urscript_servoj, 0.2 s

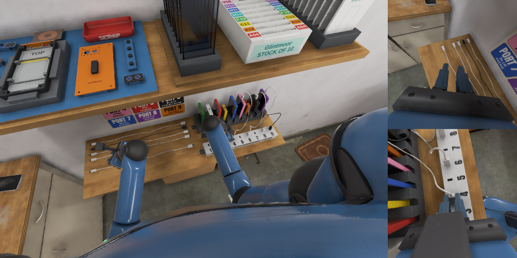R joints -3 2 97 -34 -99 88, 446 -318 58, 0 -56 -83, -100 0 0, 15. L joints -22 -5 120 -45 -102 -114, 445 233 168, 36 60 -72, 86 -51 0, 22. Torso joints 818. Base. Camera 95 -18 839, 50 -14 -86, -27 -96 0
servoj([-0.0591, 0.0262, 1.6999, -0.5982, -1.7292, 1.5357]) # right
rq_move(215) # right
servoj([-0.3857, -0.0903, 2.0974, -0.7770, -1.7794, -1.9858]) # left
rq_move(196) # left
set_torso([0.818])
set_base([0.000, 0.000, 0.0000])

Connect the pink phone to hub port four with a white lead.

servoj([-0.0547, 0.0255, 1.7052, -0.5884, -1.7313, 1.5306]) # right
rq_move(185) # right
servoj([-0.3855, -0.0906, 2.0990, -0.7771, -1.7800, -1.9866]) # left
set_base([0.000, 0.000, -0.0002])
